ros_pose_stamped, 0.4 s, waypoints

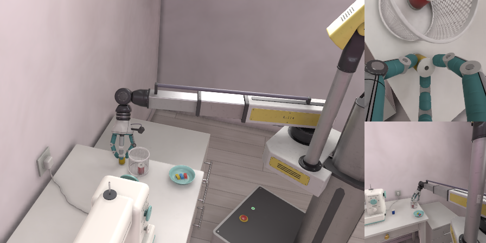R 585 584 803, -35 39 -85, 35 90 27, 25, tips 0 -22 146, 18 11 146, -17 10 146. Camera -318 1401 1893, 48 -65 -59, -76 -64 8
pose: {position: {x: 0.5846, y: 0.5837, z: 0.8032}, orientation: {x: -0.143, y: -0.951, z: -0.173, w: 0.212}}
gripper: {position: 0.0255}
thumb: {thumb_x: 0.0000, thumb_y: -0.0218, thumb_z: 0.1464}
index: {index_x: 0.0180, index_y: 0.0106, index_z: 0.1463}
middle: {middle_x: -0.0169, middle_y: 0.0095, middle_z: 0.1460}

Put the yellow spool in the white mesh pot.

pose: {position: {x: 0.5838, y: 0.5834, z: 0.8791}, orientation: {x: -0.143, y: -0.951, z: -0.173, w: 0.213}}
gripper: {position: 0.0105}
thumb: {thumb_x: 0.0000, thumb_y: -0.0135, thumb_z: 0.1429}
index: {index_x: 0.0063, index_y: 0.0036, index_z: 0.1405}
middle: {middle_x: -0.0056, middle_y: 0.0034, middle_z: 0.1403}
